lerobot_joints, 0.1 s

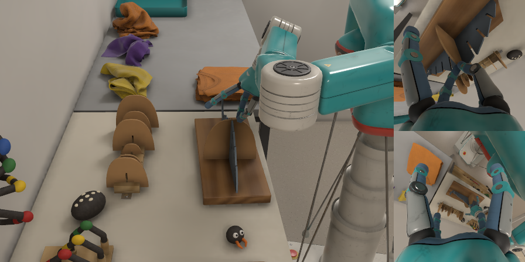R joints 122 47 -55 109 135 -104 11, 247 -80 440, 0 0 -100, 0 100 0, 126, tips 0 -73 123, 72 0 123, 0 72 123, -72 0 123. L joints 76 58 -69 135 68 -94 16, 385 197 148, 34 8 -94, -24 97 0, 0, tips 0 4 124, 84 0 117, 0 -5 124, -85 0 117. Torso joints 428. Camera 333 1101 682, 15 -83 -54, -98 -18 1
{"right_j1.pos": 121.9, "right_j2.pos": 46.9, "right_j3.pos": -55.3, "right_j4.pos": 109.1, "right_j5.pos": 134.7, "right_j6.pos": -104.1, "right_j7.pos": 11.4, "right_grip.pos": 100, "right_thumb_x.pos": 0.0, "right_thumb_y.pos": -72.5, "right_thumb_z.pos": 123.2, "right_index_x.pos": 72.4, "right_index_y.pos": 0.0, "right_index_z.pos": 123.3, "right_middle_x.pos": 0.0, "right_middle_y.pos": 72.4, "right_middle_z.pos": 123.3, "right_ring_x.pos": -72.4, "right_ring_y.pos": 0.0, "right_ring_z.pos": 123.3, "left_j1.pos": 76.0, "left_j2.pos": 58.1, "left_j3.pos": -69.3, "left_j4.pos": 135.2, "left_j5.pos": 68.3, "left_j6.pos": -93.8, "left_j7.pos": 15.7, "left_grip.pos": 0, "left_thumb_x.pos": 0.0, "left_thumb_y.pos": 4.2, "left_thumb_z.pos": 123.7, "left_index_x.pos": 83.9, "left_index_y.pos": 0.0, "left_index_z.pos": 117.5, "left_middle_x.pos": 0.0, "left_middle_y.pos": -4.9, "left_middle_z.pos": 123.6, "left_ring_x.pos": -84.8, "left_ring_y.pos": 0.0, "left_ring_z.pos": 117.4, "t1.pos": 428.2}

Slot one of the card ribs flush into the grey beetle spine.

{"right_j1.pos": 122.6, "right_j2.pos": 46.9, "right_j3.pos": -55.1, "right_j4.pos": 108.2, "right_j5.pos": 135.2, "right_j6.pos": -104.9, "right_j7.pos": 11.2, "right_grip.pos": 100, "right_thumb_x.pos": 0.0, "right_thumb_y.pos": -72.5, "right_thumb_z.pos": 123.2, "right_index_x.pos": 72.3, "right_index_y.pos": 0.0, "right_index_z.pos": 123.3, "right_middle_x.pos": 0.0, "right_middle_y.pos": 72.3, "right_middle_z.pos": 123.3, "right_ring_x.pos": -72.3, "right_ring_y.pos": 0.0, "right_ring_z.pos": 123.3, "left_j1.pos": 78.9, "left_j2.pos": 58.4, "left_j3.pos": -68.8, "left_j4.pos": 133.6, "left_j5.pos": 71.5, "left_j6.pos": -93.7, "left_j7.pos": 14.6, "left_grip.pos": 8, "left_thumb_x.pos": 0.0, "left_thumb_y.pos": 14.2, "left_thumb_z.pos": 122.7, "left_index_x.pos": 95.9, "left_index_y.pos": 0.0, "left_index_z.pos": 108.5, "left_middle_x.pos": 0.0, "left_middle_y.pos": -14.9, "left_middle_z.pos": 122.6, "left_ring_x.pos": -93.8, "left_ring_y.pos": 0.0, "left_ring_z.pos": 110.3, "t1.pos": 422.4}
